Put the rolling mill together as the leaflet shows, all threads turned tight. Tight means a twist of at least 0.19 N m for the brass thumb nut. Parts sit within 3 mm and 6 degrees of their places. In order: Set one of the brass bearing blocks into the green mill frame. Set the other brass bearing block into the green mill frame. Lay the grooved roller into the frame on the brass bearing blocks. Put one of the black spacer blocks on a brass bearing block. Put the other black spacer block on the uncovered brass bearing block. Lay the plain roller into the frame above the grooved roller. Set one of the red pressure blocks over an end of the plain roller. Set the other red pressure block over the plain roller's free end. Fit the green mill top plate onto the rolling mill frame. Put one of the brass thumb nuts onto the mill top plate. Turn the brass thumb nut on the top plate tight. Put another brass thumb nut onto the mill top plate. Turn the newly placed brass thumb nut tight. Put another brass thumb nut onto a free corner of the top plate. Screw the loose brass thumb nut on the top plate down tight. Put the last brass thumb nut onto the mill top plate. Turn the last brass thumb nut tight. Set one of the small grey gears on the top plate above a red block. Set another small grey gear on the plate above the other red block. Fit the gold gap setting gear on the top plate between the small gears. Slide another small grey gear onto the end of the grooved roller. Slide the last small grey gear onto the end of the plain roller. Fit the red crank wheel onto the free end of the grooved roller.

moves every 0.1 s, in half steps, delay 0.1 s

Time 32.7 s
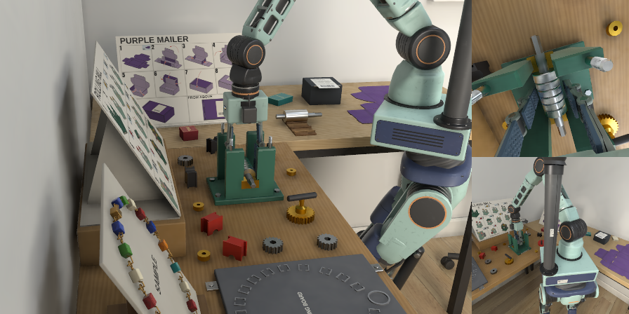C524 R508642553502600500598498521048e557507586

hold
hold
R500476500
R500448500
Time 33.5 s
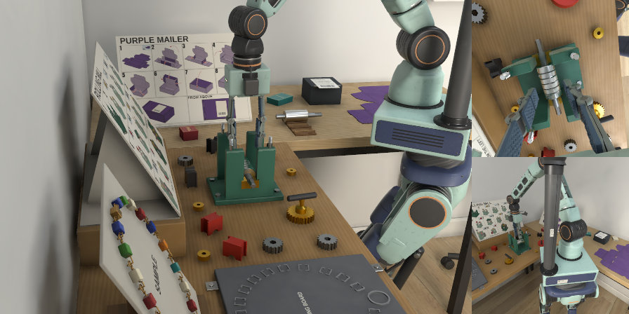C524 R508623553502600500598498521049e566500588

R473418539
R450442563
R434474577500498500500
R424500574
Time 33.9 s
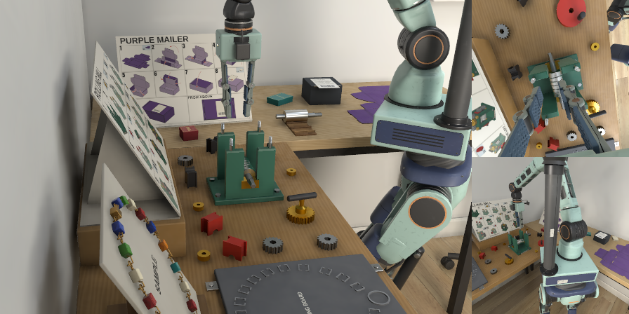C524 R500607563502600500598499522032e572495592

R419530557500496500500e437542526
R420556533e427554517
R430578503501498502500e429560501
R444584475502498504500e437560484
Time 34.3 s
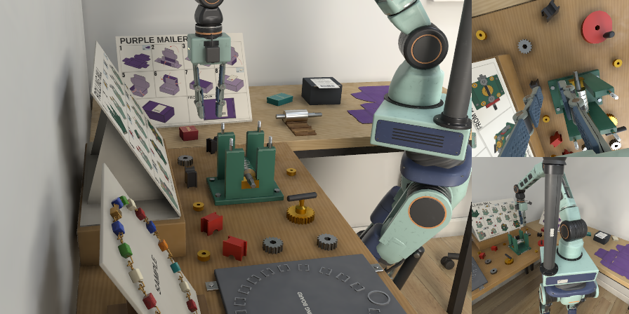C524 R483615573502600499597498524032e560504597

R458586455502498504500e444558475
R469582446502498504500
R483564453500498504500
R489544463
